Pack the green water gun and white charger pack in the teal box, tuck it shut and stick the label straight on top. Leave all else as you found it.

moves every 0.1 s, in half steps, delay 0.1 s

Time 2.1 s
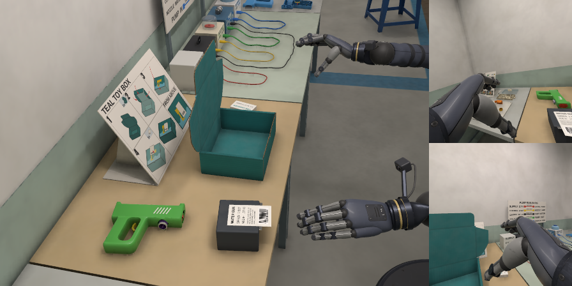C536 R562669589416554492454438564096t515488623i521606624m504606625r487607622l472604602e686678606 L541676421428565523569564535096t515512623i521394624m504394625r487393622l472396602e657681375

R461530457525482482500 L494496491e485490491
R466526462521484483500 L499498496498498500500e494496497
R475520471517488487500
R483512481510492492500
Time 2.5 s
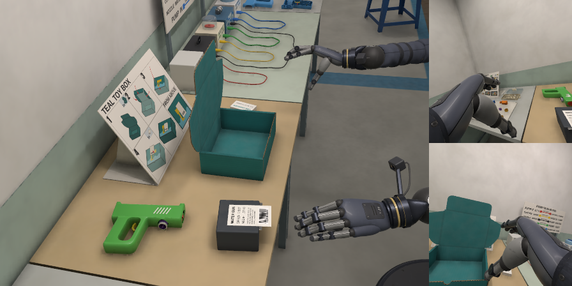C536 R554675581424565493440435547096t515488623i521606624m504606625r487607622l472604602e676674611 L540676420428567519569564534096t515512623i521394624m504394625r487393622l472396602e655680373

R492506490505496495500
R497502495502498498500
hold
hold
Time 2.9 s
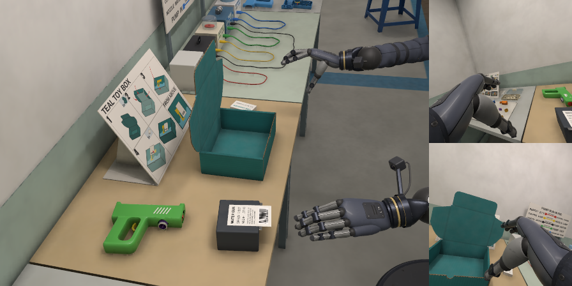C536 R553676580426567494438435544096t515488623i521606624m504606625r487607622l472604602e674673612 L540676420428567519569564534096t515512623i521394624m504394625r487393622l472396602e655680373

hold
B503500496
B512500484
B523499467
R495504505 L491502505 B534499452
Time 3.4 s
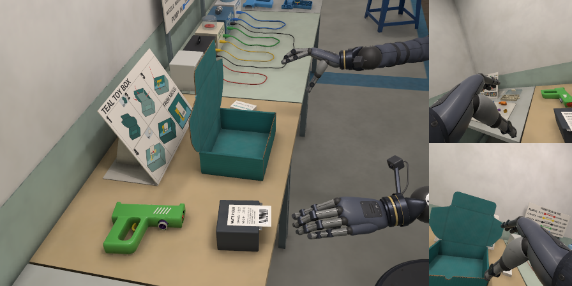C536 R554675582425566495439435545096t515488623i521606624m504606625r487607622l472604602e674673612 L538675422428566521569564533096t515512623i521394624m504394625r487393622l472396602e652680374

B542498442
L493502505 B548497434
L499500504 B551497428
B552497430
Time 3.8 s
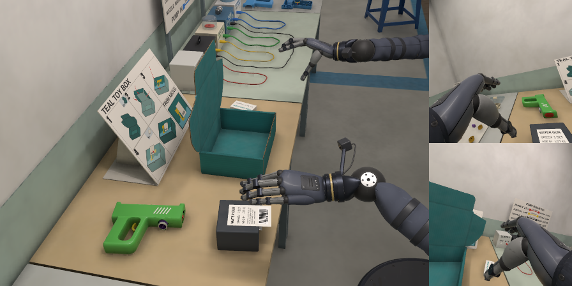C536 R554676605426567507447435555096t515488623i521606624m504606625r487607622l472604602e678673615 L511676450433567532574564521096t515512623i521394624m504394625r487393622l472396602e616680384

R502500502 L502500502 B548497434
B542498442
B534498454
R505496497 L505496495 B524499468
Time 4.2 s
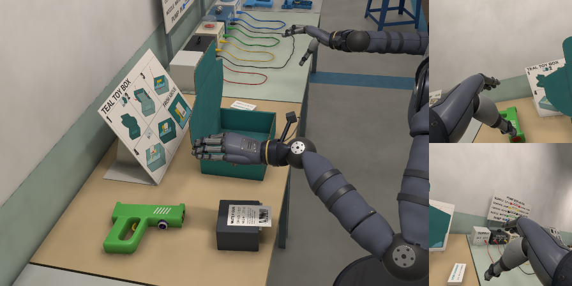C536 R559676634429567522460436565096t515488623i521606624m504606625r487607622l472604602e684673617 L485676493441567545577564505096t515512623i521394624m504394625r487393622l472396602e571680407

R503496494 B512499484
R501496494 L505498493
hold
hold
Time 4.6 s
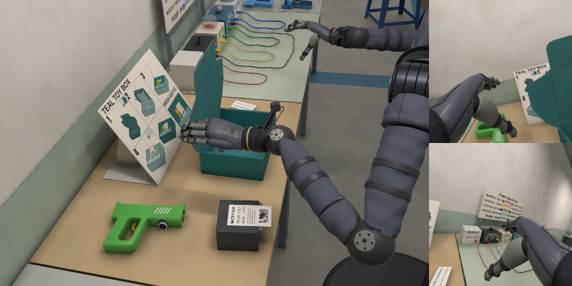C536 R561676640430567525463436567096t515488623i521606624m504606625r487607622l472604602e684673618 L481676502443567548577564501096t515512623i521394624m504394625r487393622l472396602e566680410

hold
hold
L498500500
hold
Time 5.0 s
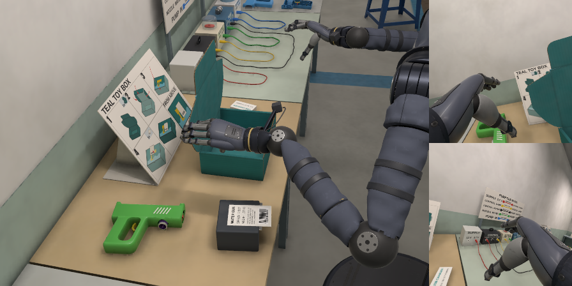C536 R561676640430567526463436567096t515488623i521606624m504606625r487607622l472604602e684673618 L481676501443567548577564501096t515512623i521394624m504394625r487393622l472396602e566680410

hold
hold
hold
R500502500 L500502500 B500500500
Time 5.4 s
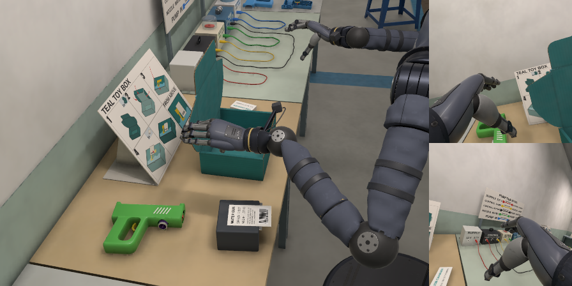C536 R561676640430567526463435567096t515488623i521606624m504606625r487607622l472604602e684673617 L481676501443567548577564501096t515512623i521394624m504394625r487393622l472396602e566680410

R500512500e500514500 L500512500e500514500
R500530500e500530500 L500530500e500530500
R500544500e500542498 L500544500e502542500
R500550500e501546496 L500550500e506546501
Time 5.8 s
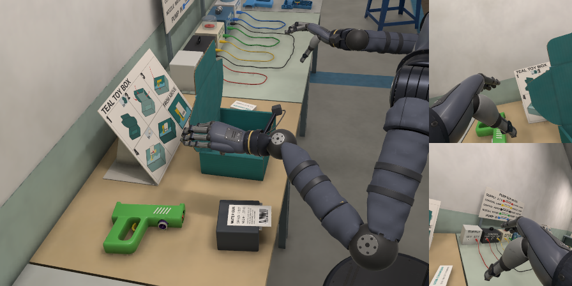C536 R561680640430567526463435567096t515488623i521606624m504606625r487607622l472604602e684679617 L481680501443567548577564501096t515512623i521394624m504394625r487393622l472396602e566686410

R500548500e501546496 L500548500e504546501
R500538500e500540502 L500538500e498540500
R500520500e499526508 L500520500e492528499
R500506500 L500506500
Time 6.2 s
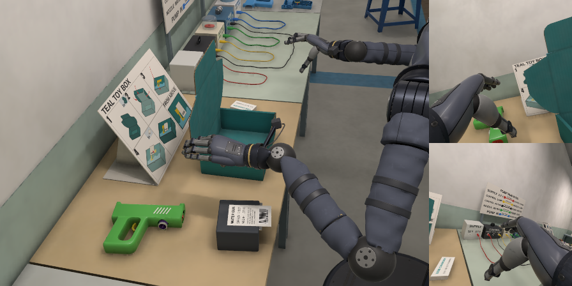C536 R561689640430567526463435567096t515488623i521606624m504606625r487607622l472604602e684686617 L481689501443567548577564501096t515512623i521394624m504394625r487393622l472396602e567693410

hold
hold
hold
Rt500501500i500499500m500499500r500499500 L498502500
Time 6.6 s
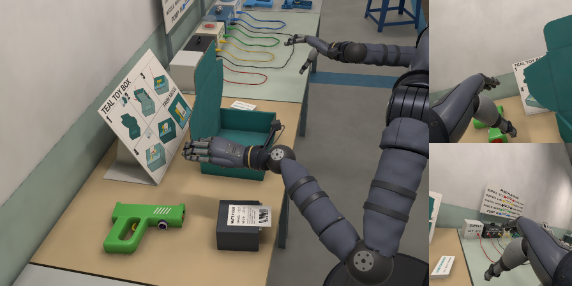C536 R561689640430567526463435567096t515488623i521606624m504606625r487607622l472604602e684687618 L481689501443567548577564501096t515512623i521394624m504394625r487393622l472396602e566694410

R494502499502498498500t500509501i500491501m500491500r500491500l500493504 L492506499496500497500
R489502496507494497500t500511501i500487501m500488500r500488500l500491505 L482510497492500497500
R479500494511488494500t500514501i500487501m500488500r500488500l501491504 L465516494485498493500
R469502490516484491500t500506500i500495500m500495500r500495500l501496502 L450524493480498488500
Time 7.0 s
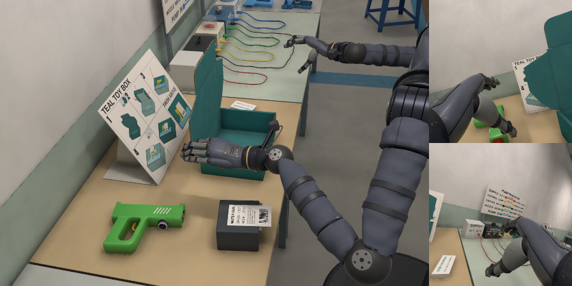C536 R560690639430567526461434565087t515496624i521597625m504599625r488599622l472599605e683687618 L479691500444569546577563500096t515512623i521394624m504394625r487393622l472396602e564693410

R461502489520480489500t500505500i500497500m500495500r500495500l500498501 L437530491472496485500
R458504486522476490500t500503500m500499500l500497501 L427534487468496484500
R458506486524474488500t500509500i500495500m500497500 L426532485468496484500
R458506484524474488500t500502500i500499500m500499500 L428530481468496484500
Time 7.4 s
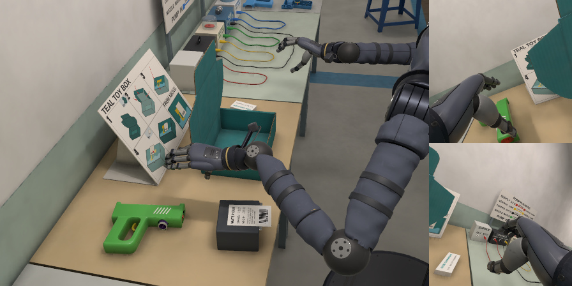C536 R551691637432569525446429546071t515504624i521590625m504591625r488591622l472592608e677683624 L465698497452583528584553489096t515512623i521394624m504394625r487393622l472396602e549685414

R460506485524474488500t500498500m500498500l500499501 L430526480468496484500
R460510485522474488500t500496500l500498501 L431524478468496484500
R462512485522474488500l500499501 L433524476468496484500
R464512485524476488500l500501500 L433522476468496484500
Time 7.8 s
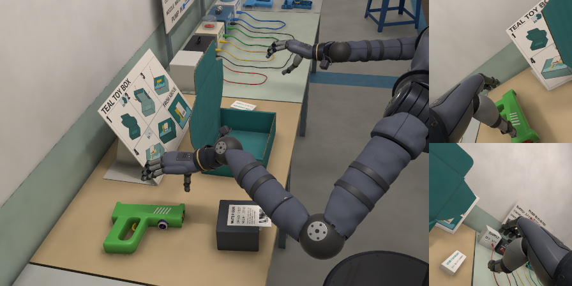C536 R544692634433570525434429524069t515505624i521589626m504590625r488590622l472591609e672680627 L452704492460591509590541482096t515512623i521394624m504394625r487393622l472396602e541682420

R466514486524476488500 L435518474468496484500
R468516486522474488500 L436514470468496484500
R470516487522474488500 L437510468468496484500
R472518487524474488500 L438508469468498484500
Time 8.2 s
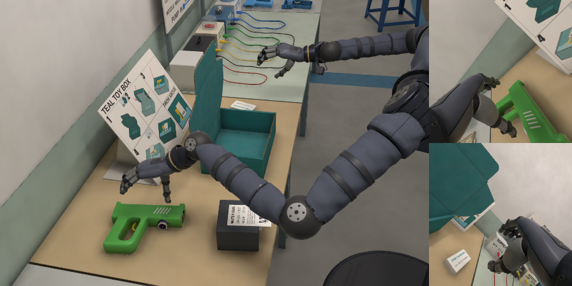C536 R536695631435572525425433499070t515505624i521589626m504590625r488590622l472592608e665675632 L438708486472595486594524477096t515512623i521394624m504394625r487393622l472396602e532678431

R474520487524474488500 L446506472470498487500
R475520490523476486500 L456504476475498490500
R477520490523476486500 L468502484483498493500
R477520490524474488500 L480502488489498496500
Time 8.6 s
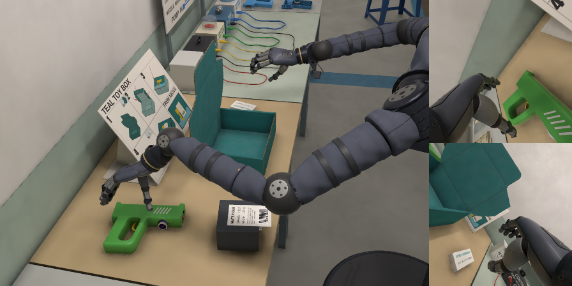C536 R530700628438573527422443473070t515505624i521589626m504590625r488590622l472592608e657667636 L427710479483592465596508475096t515512623i521394624m504394625r487393622l472396602e524673443

R479522492524474488500 L489500494
R481524495522474488500
R482524497522476488500 L500500500
R484524497522476488500
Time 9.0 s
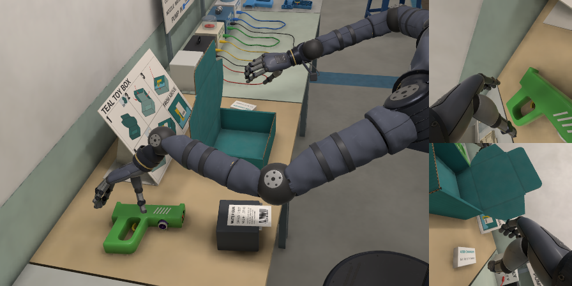C536 R525705627439574528425457450070t515505624i521589626m504590625r488590622l472592608e648656639 L424710477485591460597505475096t515512623i521394624m504394625r487393622l472396602e522671448

R486526500525476486500
R486526501525474486500
R487528504525474486500
R489526506523476486500
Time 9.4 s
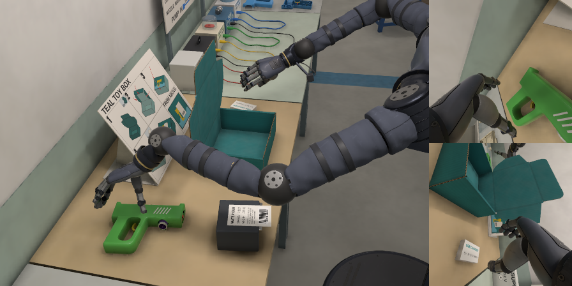C536 R522710627440574531433475430070t515505624i521589626m504590625r488590622l472592608e636643640 L424710477485591460597505476096t515512623i521394624m504394625r487393622l472396602e522671447

R491524506521480487500
R493518505518482491500
R495514503514486492500
R497508504509492495500
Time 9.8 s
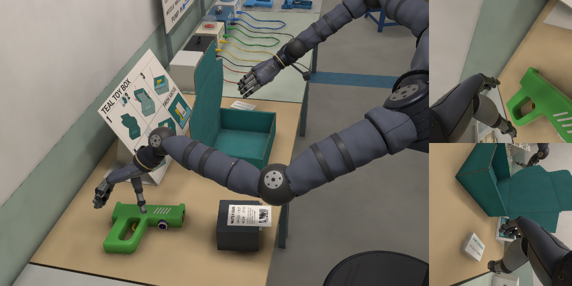C536 R520715628441574533445493417070t515505624i521589626m504590625r488590622l472592608e624633636 L424710477485591460597505476096t515512623i521394624m504394625r487393622l472396602e522671447

R500504502505496497500
hold
hold
hold
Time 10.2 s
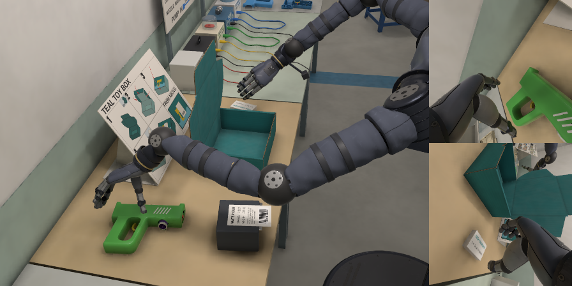C536 R520716629442574534447497415070t515505624i521589626m504590625r488590622l472592608e622632636 L424710477485591460597505476096t515512623i521394624m504394625r487393622l472396602e522671447

R496508501 L501506496
R491520505 L499516494
R486534508 L498532489
R482542511 L496546487
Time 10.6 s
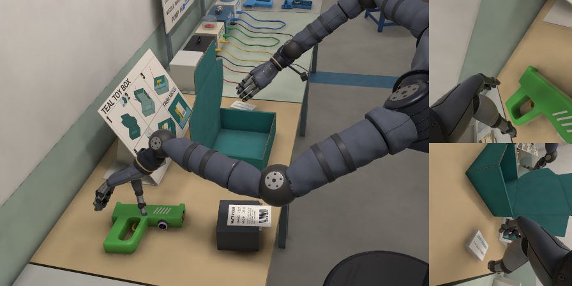C536 R518719629442574534447497415070t515505624i521589626m504590625r488590622l472592608e621634635 L424712476485591460597505476096t515512623i521394624m504394625r487393622l472396602e522671447

R481550513 L497554483
R484554511 L497554485
R489548506 L498552489
R495536503 L499546496
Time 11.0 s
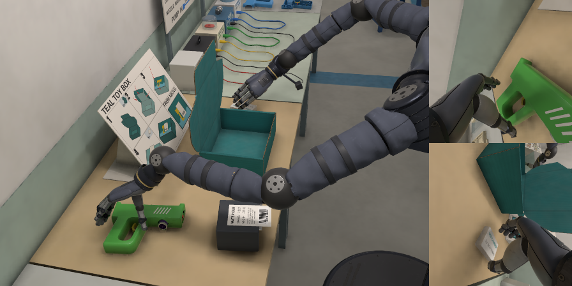C536 R515730632442575533447497415070t515505624i521589626m504590625r488590622l472592608e616643633 L423724473485591460597505476096t515512623i521394624m504394625r487393622l472396602e524674448

R500524502 L500538498
R500516500 L500530498
L500522500
L502514502
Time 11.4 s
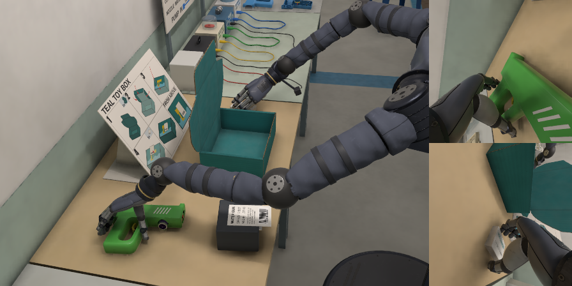C536 R514734632442574533447497415070t515505624i521589625m504590625r488590622l472592608e615649632 L423731473485591460597505476096t515512623i521394624m504394625r487393622l472396602e524677450

L500508500
hold
L500500500
hold
Rt500504500i501496500m500496500r500496500l500494501 Lm500504500r500504500l500503502
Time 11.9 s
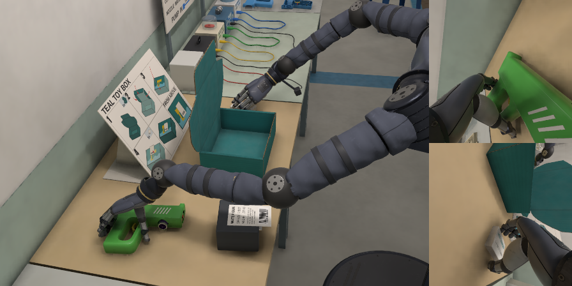C536 R514734632442574534447497415070t515505624i521589625m504590625r488590622l472592608e615649632 L423733473485591460597505475096t515513623i521394624m504394625r487393622l472396602e525677451

Rt500512500i501489500m500488500r500488500l500487501 Lm500505500r500505500
Rt500512500i500488500m500488500r500488500l500487500 Lm500505500r500505500l500503502
Rt500510500i500488500m500493500r500490500l500496500 Lm500505500r500505500l500504502
R502502502500500500500t500506500i500496500l500498500 Lm500505500r500505500
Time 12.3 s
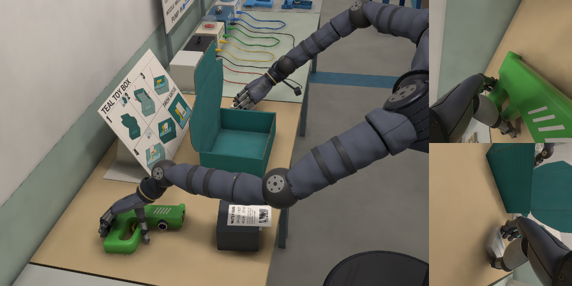C536 R514734632442574533447497415049t515515624i521580626m504578625r488579622l473578609e615649632 L423733473485591460597505475096t515513623i521394624m504399625r488399622l472399604e525677451

Rt501517497i500493499m500496499r500497500l500498500 Lm500505500r500505500l500503501
R500502502t502528493i500487498m500492498 Lm500505500r500505500
Ri500486498 Lm500505500r500505500
Rt502523494i500483497m500489497r500496500l500497500 Lm500505500r500505500l501506503
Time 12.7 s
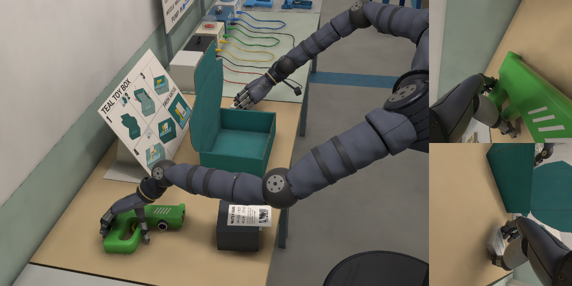C536 R514734632442574533447496415044t515520624i520579625m504578625r488575622l472577609e615649632 L423733473485591460597505475096t515513623i521394624m504405625r488405622l472403606e525677451

Rt501519496i500486498m501490498 Lm500501500r500501500l501514504
Rt501516497i500488499m501491499 Lt500487503i500506502m500502500r500499500l500501501
Rt500514498i500489499m501495500 Lt500474505i500512504m500505500r500498500
Rt500511498i500491499 Lt501465504i499517504m500509500r500501500
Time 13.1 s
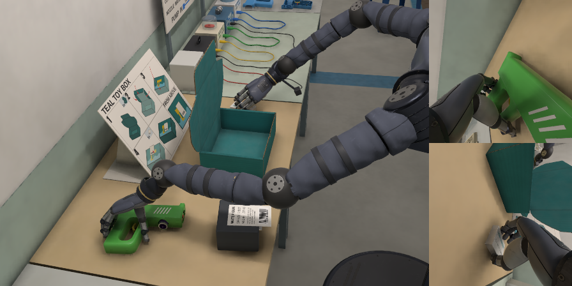C536 R514734632442574533447496415043t515520624i521579626m503576625r488571622l472574609e615649632 L423733473485591460597505475090t515507624i521397625m504407625r487405621l472407608e525677451

R500500500t500509499i500492499m501496500 L498496500t501471503i499516503m500511499r500505500
R500492500t500507499i500493499m501497500 L498490500t501470502i499519503m500516498r500507501l500502501
R500480502t500506499i500494499 L500476500t500472502e496490489
R500464502t500506499i499495499 L502462500i500515503r501507501e495484481
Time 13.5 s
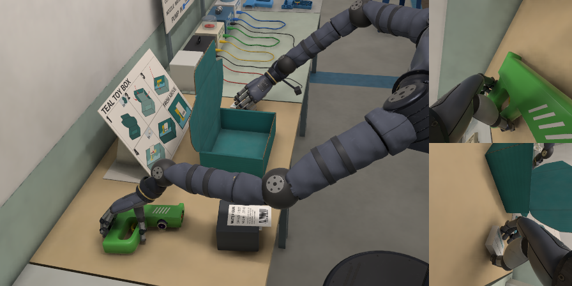C536 R514733632442574533447497415044t515518624i521579626m504576625r488571622l472574609e616649632 L423732473485591460597505475084t516503625i520402626m504407625r487406622l472406607e525677451

R502452500500504500500t500505499m500499499 L509448504500504500500
R502448500500508500500 L521442508500510500500
R504454503500516500500t500507499m500499500 L538440517500516500500
R505462505500524500500t501509499i500494499 L553442522500522498500
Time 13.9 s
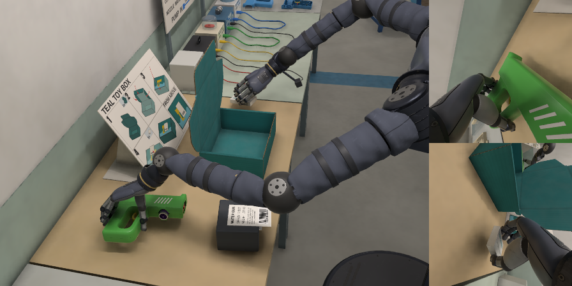C536 R514724633443574536444497418044t515518624i521578625m504575625r488571622l472574609e617641634 L426721474483590461595506471085t516503625i521400626m504407625r487407622l472407608e525674444

R507472507500530500500t501511498i500493499m500498500 L568444528500530498500
R508478510500536500500 L577444534500536498500t498472502m501515499r500505500
R509480508500538500500i499492499m500497499r500499500l500499500 L583446535500538498500
R511480508500538500500 L583446535502538498500
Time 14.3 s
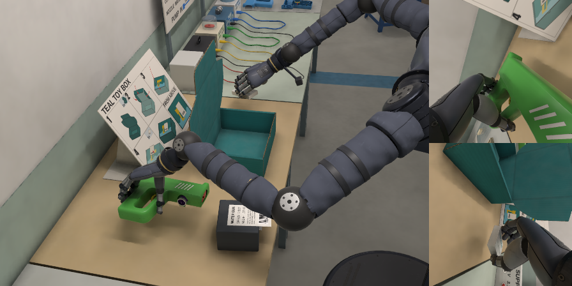C536 R516718635454574548426497433044t515519624i521579625m504576625r488571622l472574609e621638635 L440709481474590465586505450085t516503625i521400626m504408625r487407622l472407608e529673430

R513480508500538500500 L584448533502536498500
R513480508500538500500 L585448533500536498500
R513480508502538500500 L585448533500536498500
R515480509502538500500 L585450533501536496500
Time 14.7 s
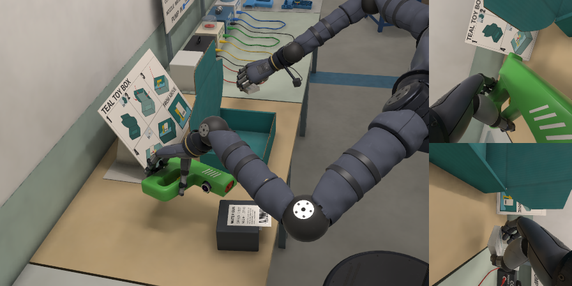C536 R519714637469575559410497457044t515518624i521578625m504575625r488570622l472573609e624639636 L457698488465590473570506428085t515503625i521400626m504407626r487406622l472407608e533669419

R515482507500538500500e491496496 L584450533501536496500
R517482507500538500500e487492496 L584450533500536498500
R517480507500538500500 L581454537500536498500e503474480
R519482505500538500500 L580462543500536498500
